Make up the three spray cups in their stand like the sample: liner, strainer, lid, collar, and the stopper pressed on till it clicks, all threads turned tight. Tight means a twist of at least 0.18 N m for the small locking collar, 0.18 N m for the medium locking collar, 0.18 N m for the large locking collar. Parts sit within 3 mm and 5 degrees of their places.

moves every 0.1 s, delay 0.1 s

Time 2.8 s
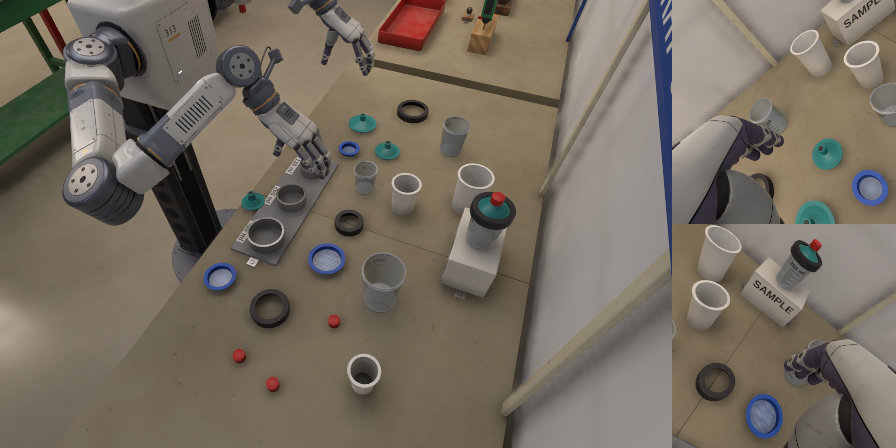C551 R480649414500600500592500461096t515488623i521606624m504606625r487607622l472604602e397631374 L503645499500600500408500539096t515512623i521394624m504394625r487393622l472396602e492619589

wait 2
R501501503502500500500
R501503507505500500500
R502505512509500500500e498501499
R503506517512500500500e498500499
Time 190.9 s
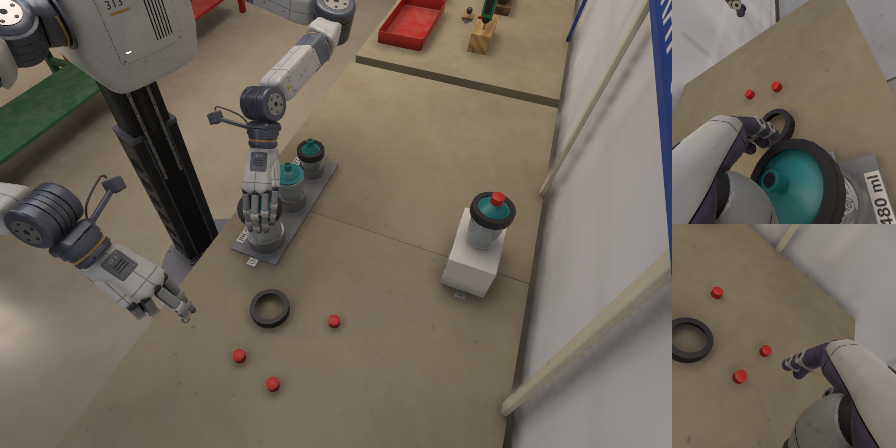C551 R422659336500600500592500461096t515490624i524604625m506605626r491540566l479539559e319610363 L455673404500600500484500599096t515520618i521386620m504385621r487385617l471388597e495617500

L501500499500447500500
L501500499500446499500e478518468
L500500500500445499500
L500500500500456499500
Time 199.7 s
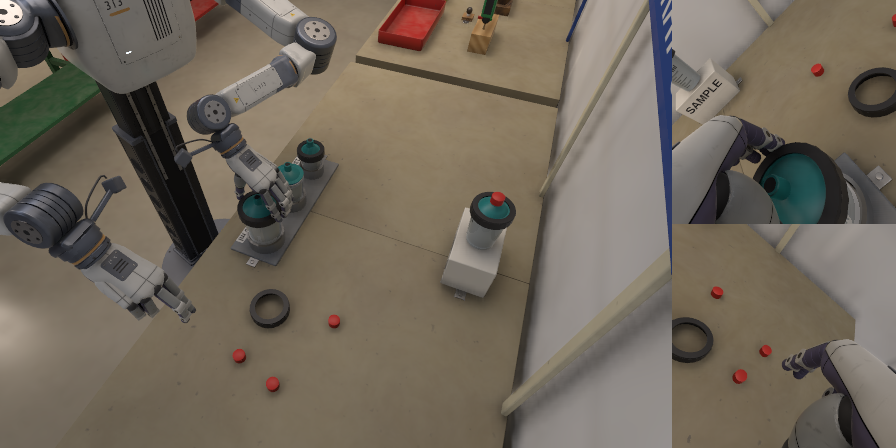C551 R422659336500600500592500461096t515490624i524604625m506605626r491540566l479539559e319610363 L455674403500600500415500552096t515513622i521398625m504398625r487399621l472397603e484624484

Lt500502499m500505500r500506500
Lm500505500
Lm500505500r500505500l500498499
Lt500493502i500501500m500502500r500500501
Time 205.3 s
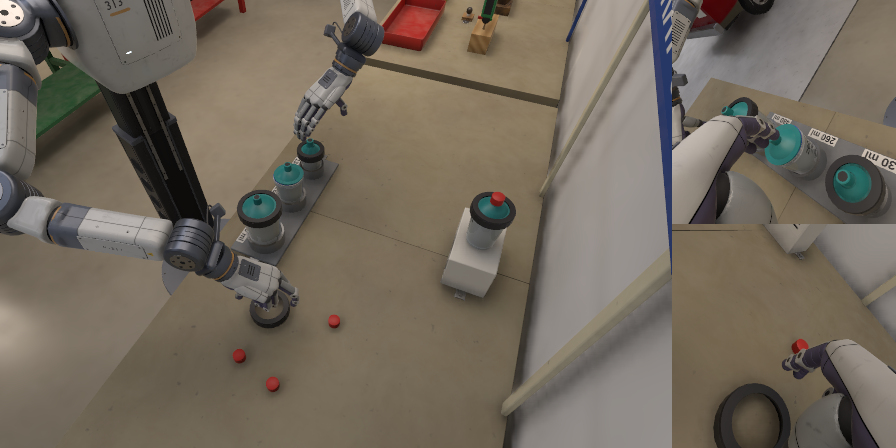C551 R462691356499600500600501495096t515490624i524604625m506605626r491540566l479539559e357629366 L492658462500600499582500558096t515520618i521386620m504385621r488385617l472388597e499601553

L534501551501498500500
L531502548
L528502543
L521501531500499500500
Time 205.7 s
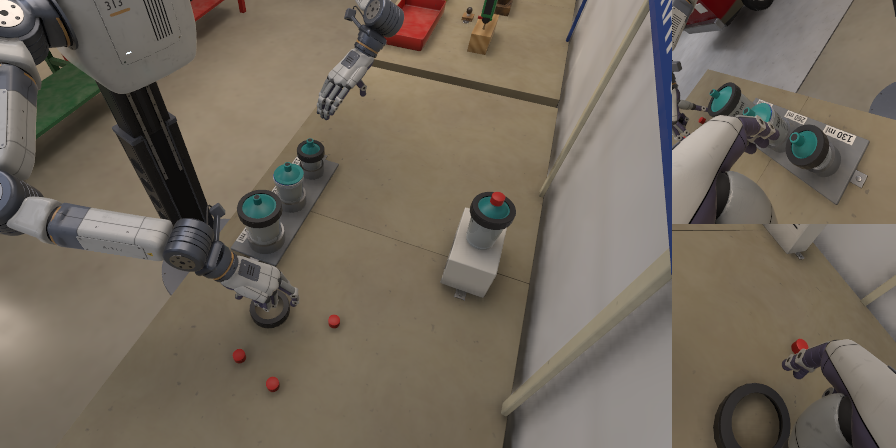C551 R462691356500600500600500495096t515490624i524604625m506605626r491540566l479539559e357629366 L504658482500600500581500559096t515520618i521386620m504385621r488385617l472388597e494601567

L514500520
L506500509
hold
hold
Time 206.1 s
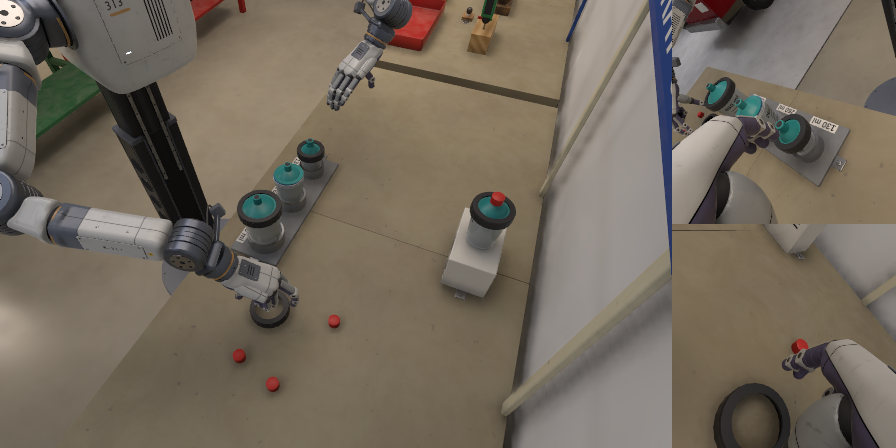C551 R462691356499600500600501495096t515490624i524604625m506605626r491540566l479539559e357629366 L508658487500600500580500560096t515520618i521386620m504385621r488385617l472388597e492600570

hold
R500509500t500502500i500499500
R500518500t500506502i500498501m500499500r500500499l500500499
R500525500t500502501m500498500r499500500l500500501
R500524500l500500501
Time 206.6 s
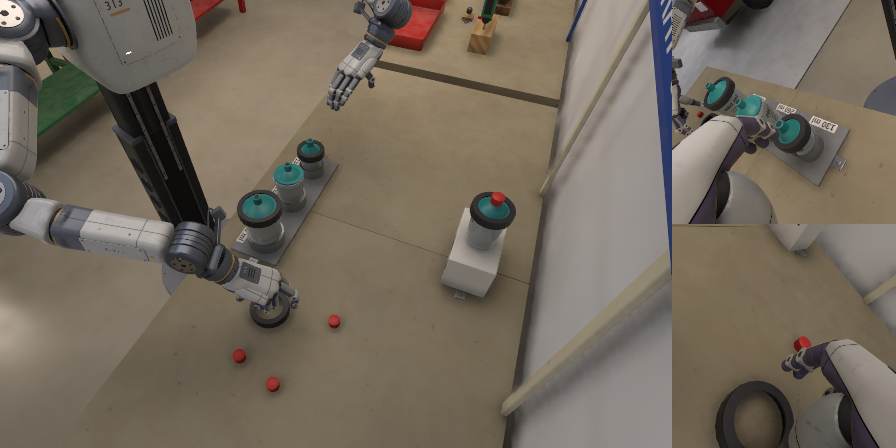C551 R462696356499600500600501495096t515493624i524603625m506604626r490540566l479539559e358632367 L508658487500600500580500560096t515520618i521386620m504385621r488385617l472388597e492600570

R500519500
R499513501
R500506500
hold
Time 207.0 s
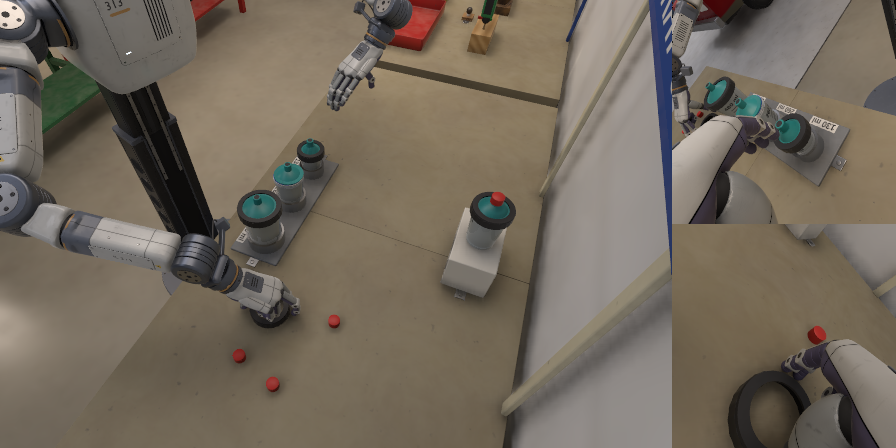C551 R461703356499600500600501495096t515492624i524602625m506603626r490540566l478539560e359634369 L508658487500600500580500560096t515520618i521386620m504385621r488385617l472388597e492600570

hold
hold
Rt500505500i500496500m500496500
hold
Rt500505500i500496500m500496500
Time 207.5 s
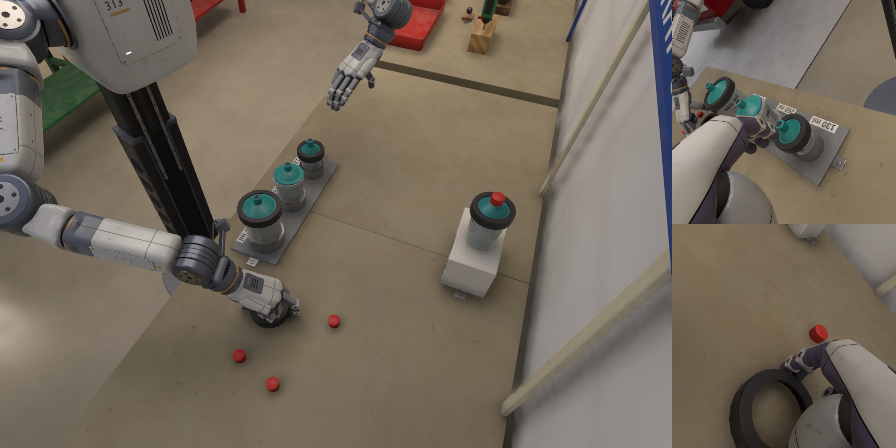C551 R462703356499600500600501495088t515496625i523599626m506600626r490540566l478539560e359634369 L508658487500600500580500560096t515520618i521386620m504385621r488385617l472388597e492600570

Rt500504500i500496500m500496500
Rt500505500i500496500m500496500
Rt500502500i500499500m500496500
Rt500499500i500501500m500496500
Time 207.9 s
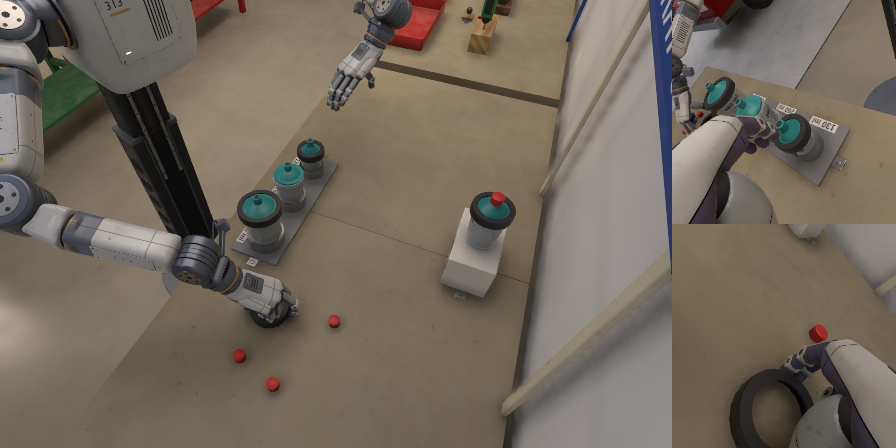C551 R462703356499600500600501495082t515499624i524596625m506596626r490540566l478539560e359634369 L508658487500600500580500560096t515520618i521386620m504385621r488385617l472388597e492600570

Rt500506501i500497501m500498500
Rt500520501i500491501m500493500r500500498l501500498
Rt501532499i499485501m500488499r500500497
R500497501t501535497i499483500m500484498l501500497
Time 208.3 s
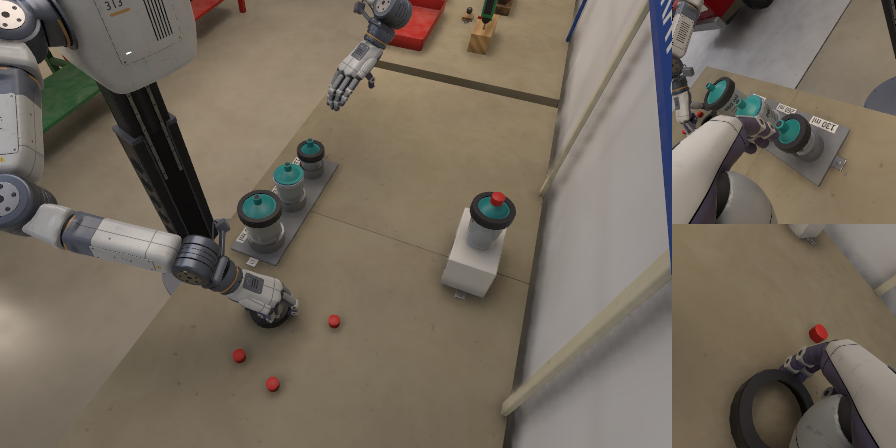C551 R462703356499600500600501495079t515501625i524595626m506595626r490540565l479539558e359634369 L508658487500600500580500560096t515520618i521386620m504385621r488385617l472388597e492600570

R499491501r500500497
R497481504500496499500i499483501r500500497l501500497
R495470510500491499500m500484499r500500497
R491462518500484500500r500500497l500500498 L500500500
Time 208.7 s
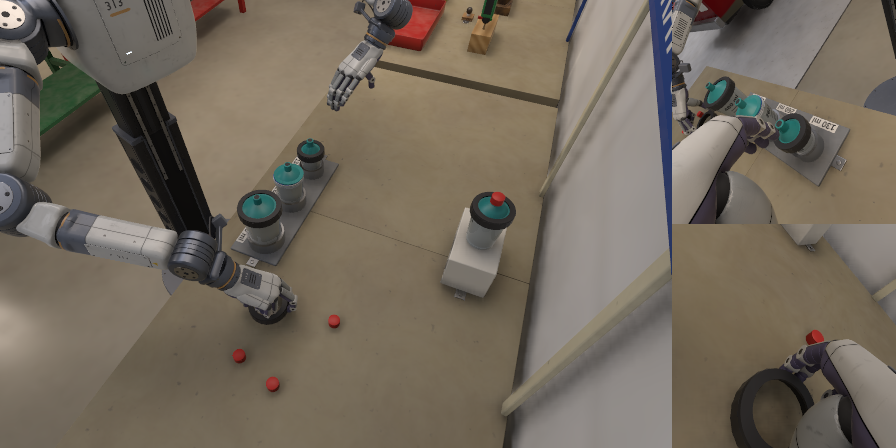C551 R460694359500600500600500502078t515502625i524595625m506595625r490540561l479539555e357632367 L508659487500600500580500560096t515520618i521386620m504385621r488385617l472388597e492600570

R487458525500477501500r500501497l500500498
R486458530501471501500
R486458533501469500500t502532497i498482501r500501498l500501498e494481492
R488459533501468500500e499484494
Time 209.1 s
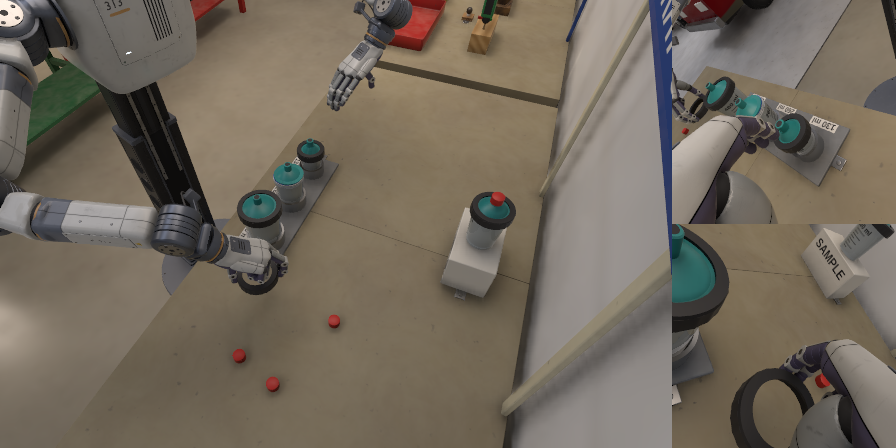C551 R455680369500600500594500535078t515502625i524595626m506595625r490541558l479540553e352625364 L508658487500600500580500560096t515520618i521386620m504385621r488385617l472388597e492600570

R489459533501468500500e504486495
R492461533501468500500r500501498l500501499
R493464534501468500500
R495471533500468501500
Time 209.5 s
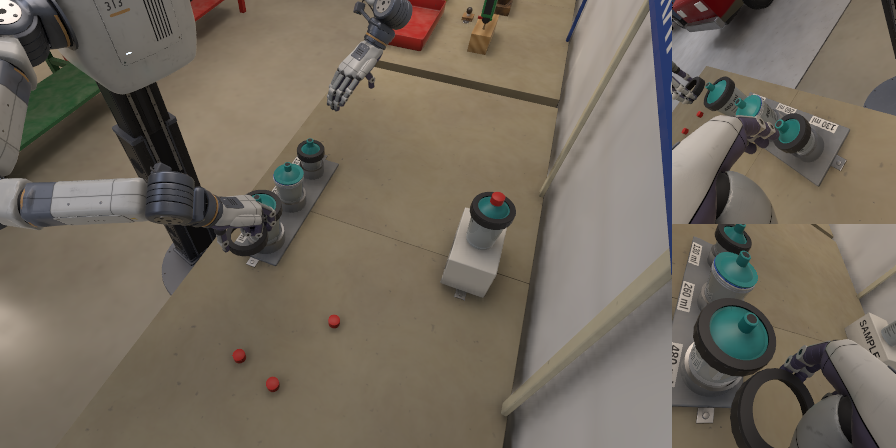C551 R451663383501600500567500575078t516502625i524595625m506595625r490542556l478541551e355620362 L508659487500600500580500560096t515520618i521386620m504385621r488385617l472388597e492601570

R497479533500468501500r500502499l500501499
R500488533501468501500
R501495533501467501500
R503499531500468500500e533498508
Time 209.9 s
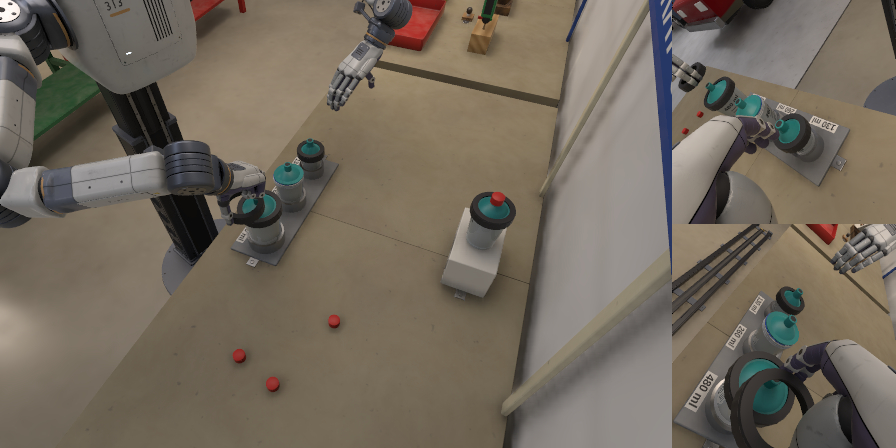C551 R450658395500600500533500594078t516502625i524595625m506595625r490543555l478542551e366620364 L508659487500600500580500560096t515520618i521386620m504385621r488385617l472388597e492600570

R505500531500468500500
R507501531500469500500
R508501531500469501500
R510501531500469501500
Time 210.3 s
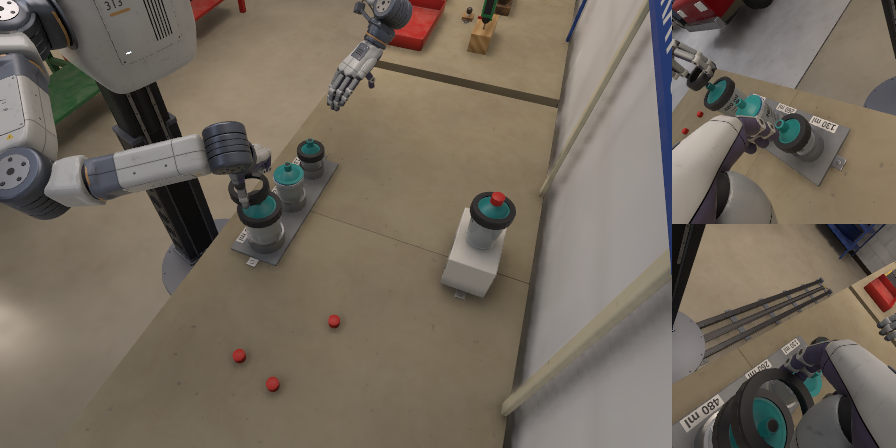C551 R452658407500600500490500600078t516502625i524595625m506595625r490543555l478542551e380619369 L508659487500600500580500560096t515520618i521386620m504385621r488385617l472388597e492600570

R512501531500468500500
R514501531500469500500
R516501531500469500500e544486526
R518502531500468501500e544474528
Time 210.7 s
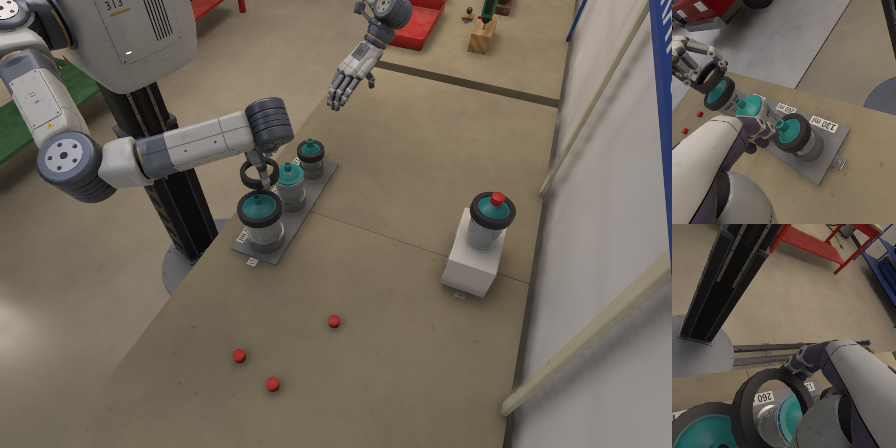C551 R457659419500600500449500586078t516502625i524595625m506595625r490543555l478542551e397617379 L508659487500600500580500560096t515520618i521386620m504385621r488385617l472388597e492600570

R520502530500468500500e544467531
R521505528500470500500e541473536
R520510525500472500500e536488540
R517518521500478500500e529499538
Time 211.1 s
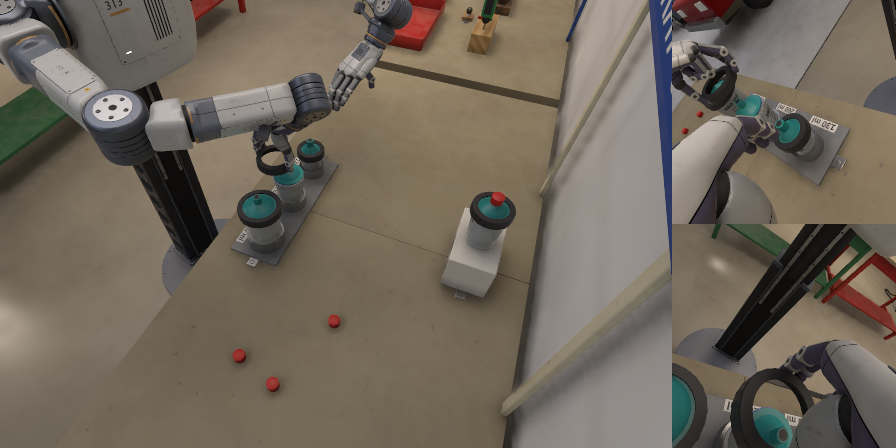C551 R466662432499600500416500554078t516502625i524595625m506595625r490543555l478542550e413607393 L508659487500600500580500560096t515520618i521386620m504385621r488385617l472388597e492600570

R512527515500485500500
R507529508500491499500
R502524502
R500515500
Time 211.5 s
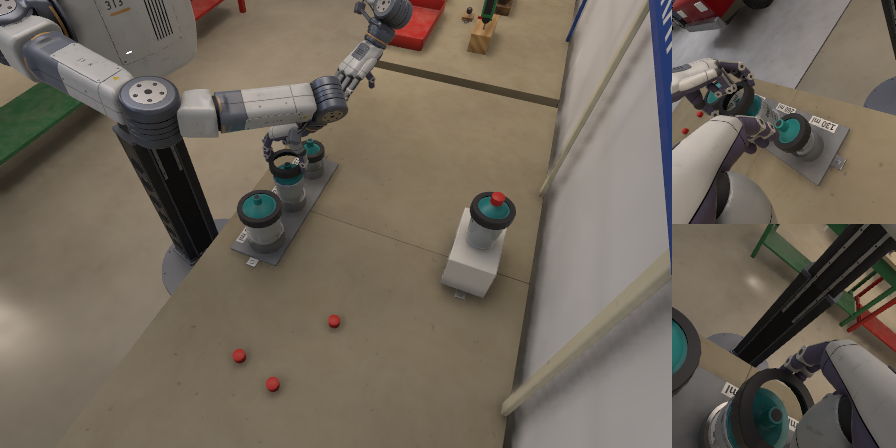C551 R468672435500600500410500544078t516502625i524595625m506595625r490543555l478542550e418611402 L508659487500600500580500560096t515520618i521386620m504385621r488385617l472388597e492600570

R500507500500500500500
hold
R500500500
hold
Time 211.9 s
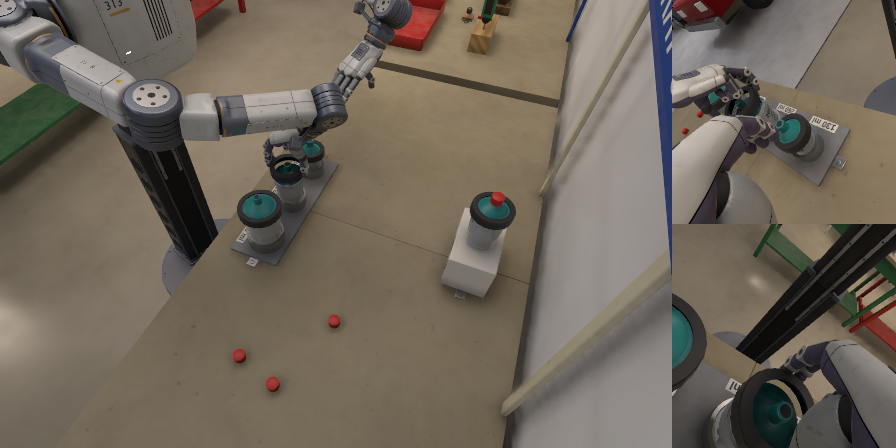C551 R469673435500600500410500544078t516502625i524595625m506595625r490543555l478542550e418612403 L508659487500600500580500560096t515520618i521386620m504385621r488385617l472388597e492600570

R500500500499500499500
R498501502495500495500
R496501505491500492500t500532497m501483499
R495502505490500492500
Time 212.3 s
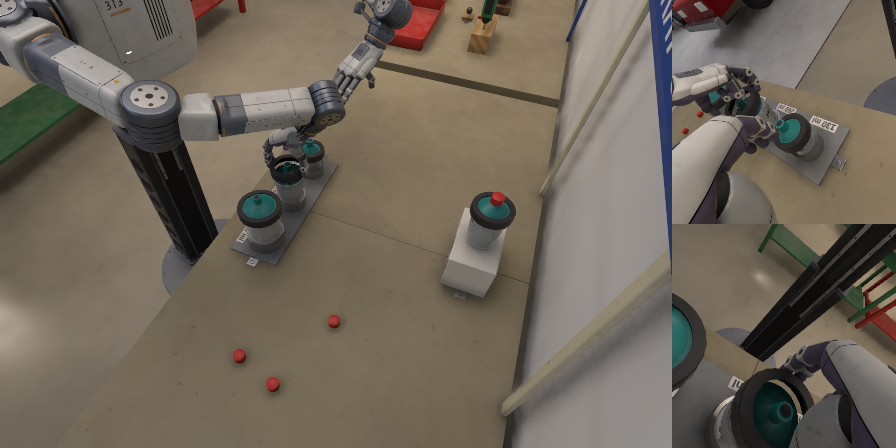C551 R468674436507599492411510544078t515502625i524595626m506595625r490543555l478542550e417611400 L508659487500600500580500560096t515520618i521386620m504385621r488385617l472388597e492600570

R497504504492500494500
R499506501495500496500
R501506500
R501504498501500501500
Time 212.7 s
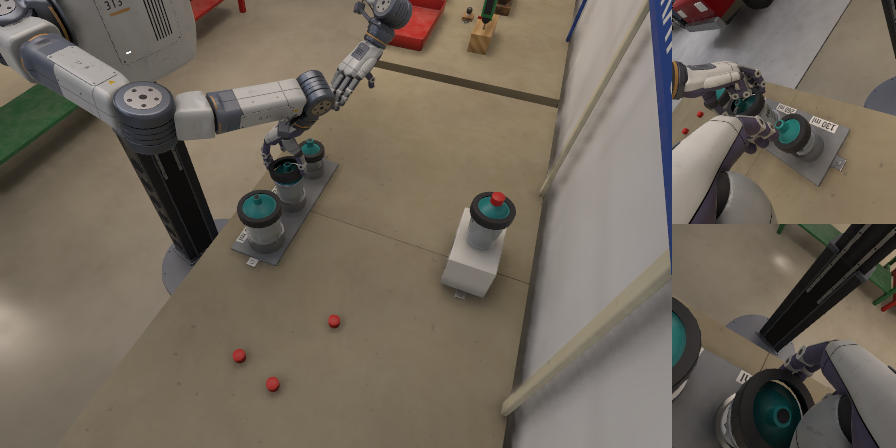C551 R468675436512598486411517543078t515502625i524595626m506595625r490543555l478542550e416611399 L508659487500600500580500560096t515520618i521386620m504385621r488385617l472388597e492600570

R502502498503500502500
R502502497505500503500
R502503497506500505500t502532498
R502503497507500505500
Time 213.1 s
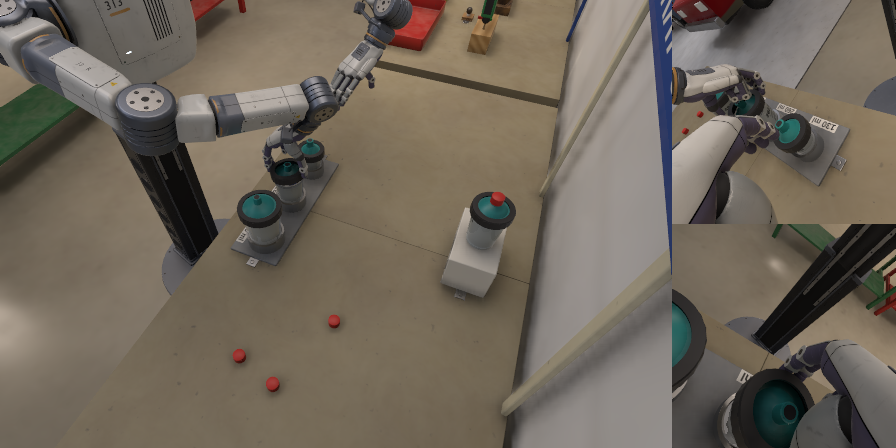C551 R468677435507600493411509544078t515502625i524595626m506595625r490543555l478542551e417613400 L508658487500600500580500560096t515520618i521386620m504385621r488385617l472388597e492600570

R502503498507500505500
R501504499506500504500
R500504500504500503500
R500503500t503533497m500484499
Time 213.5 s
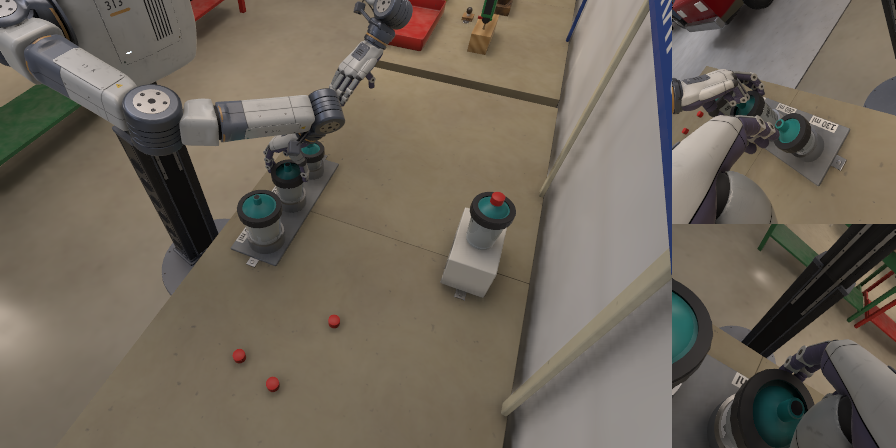C551 R468678435502600500410502544078t515501625i524595626m506595625r490543555l478542550e417615403 L508659487500600500580500560096t515520618i521386620m504385621r488385617l472388597e492600570

hold
hold
R500504500t503538495i498480500m500481498
R500506500500502500500t503543494i498477500m500479498
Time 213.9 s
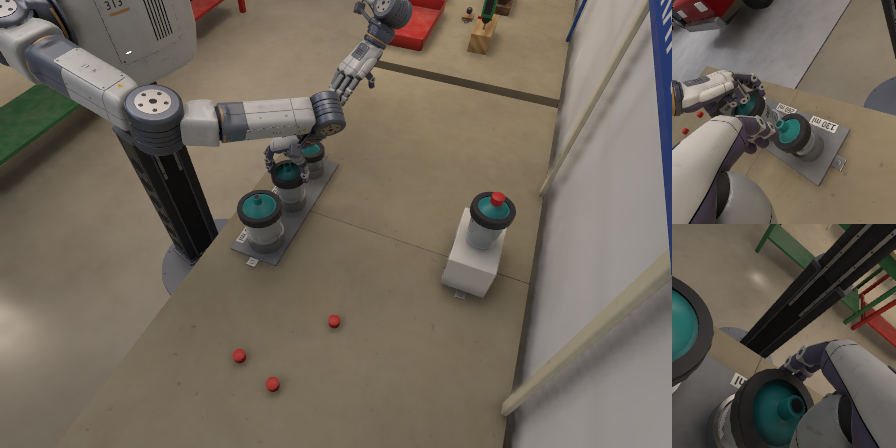C551 R469678435501600500410501544078t516501624i524594626m506594625r490543555l478542550e418615403 L508658487500600500580500560096t515520618i521386620m504385621r488385617l472388597e492600570

R500507500500514500500t503544493e496503493
R499508499500528500500t503545493m500479498e487506481
R499508499499544500500e476511469
R499509499500555500500e465514459
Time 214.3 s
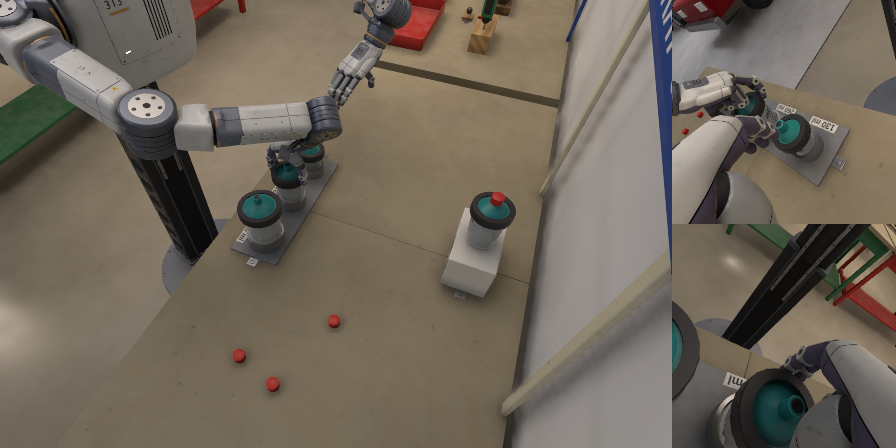C551 R469678435501600499430501571078t516501625i524594626m506594625r490543555l478542550e413616397 L507658487500600500580500560096t515520618i521386620m504385621r488385617l472388597e492600570

R498509499500560500500e457514456
R498508499500561500500e453512457
R498508499500560500500e454508462
R498509499500559500500e457502467
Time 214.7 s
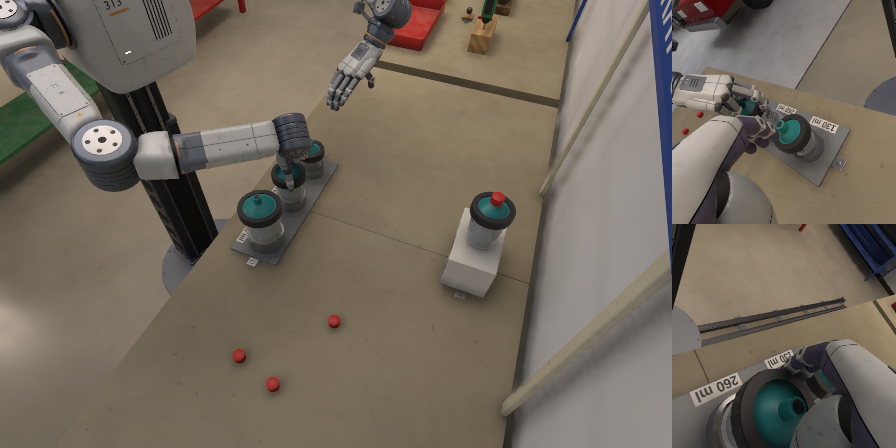C551 R468679434500600499513501599078t515502625i524594626m506594625r490543555l478542550e397620380 L507659487500600500580500560096t515520618i521386620m504385621r488385617l472388597e492600570

R497508500500554500500
R497508500500549500500
R497509501500545501500e482497488
R497509501500542501500e486503493
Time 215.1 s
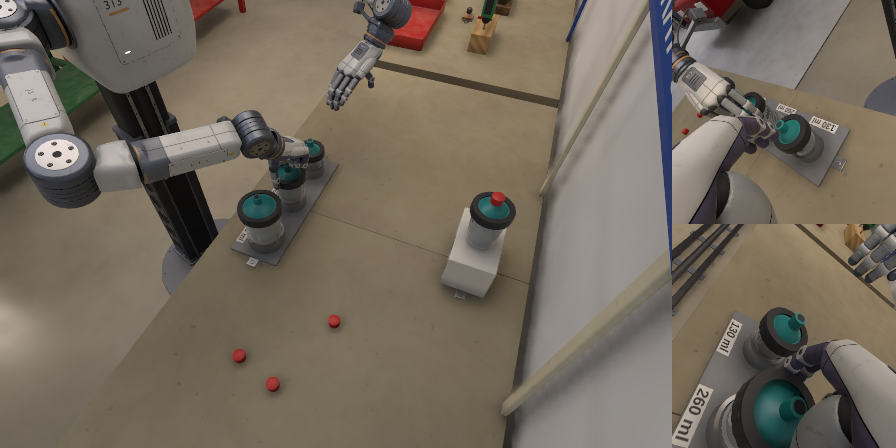C551 R468679435500600499566501575078t515502624i524594626m506594625r490543555l478542550e386617372 L507658487500600500580500560096t515520618i521386620m504385621r488385617l472388597e492600570

R497509501500541501500e491509498
R497509501500541501500e495518504
R498509502499546501500
R498508502500551501500
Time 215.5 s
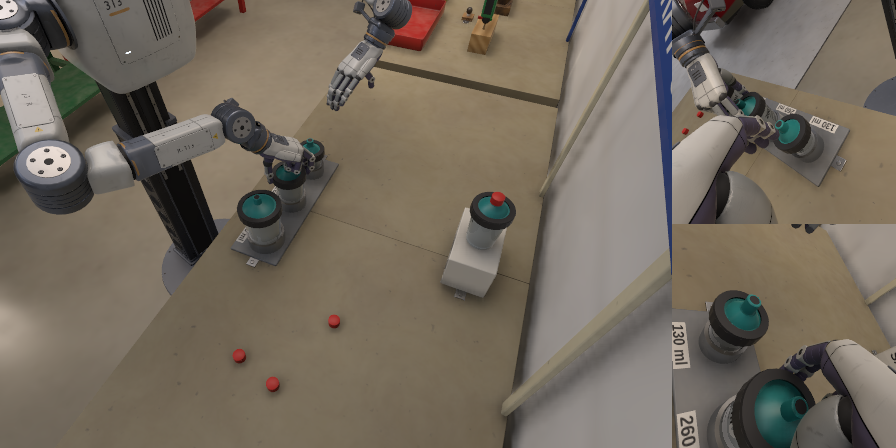C551 R468679435500600499596501528078t514502624i524595625m506595625r490543555l478542550e384622372 L507658487500600500580500560096t515520618i521386620m504385621r488385617l472388597e492600570

R498508502500555501500t504545493
R499508501500559501500e524531531
R500508501500561501500e531528538
R500508502500560501500e532526543
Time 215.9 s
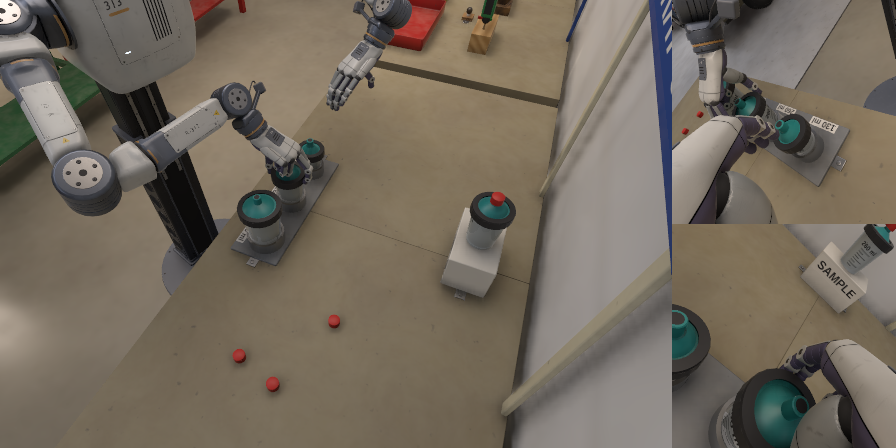C551 R468679435500600501588500452078t514502624i524595625m506595625r490543555l478542550e391634383 L507658487500600500580500560096t515520618i521386620m504385621r488385617l472388597e492600570

R499508502500543502500
R499507501500521502500
hold
hold
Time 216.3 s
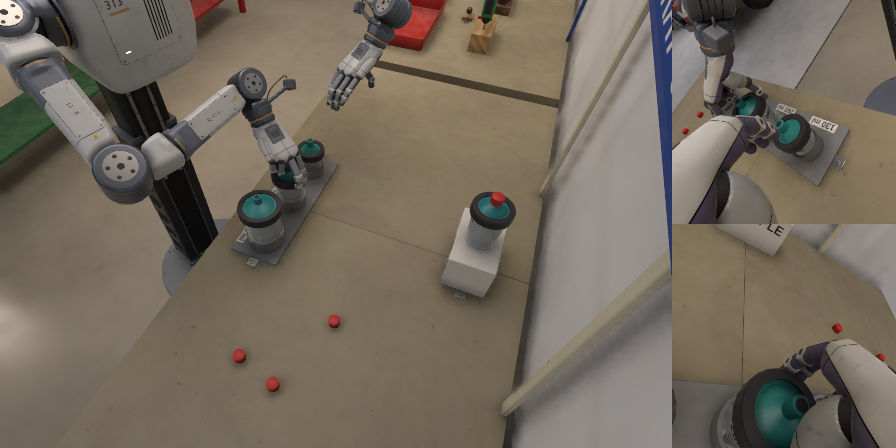C551 R468679435500600500564500423078t514502624i524595625m506595625r490543555l478542550e397638392 L507658487500600500580500560096t515520618i521386620m504385621r488385617l472388597e492600570

hold
R500502499500500501500t502528498i499486501m500487499
R501497498t500505500i500498500m500498500
R502496498500499500500t499498500i500502500m500502500
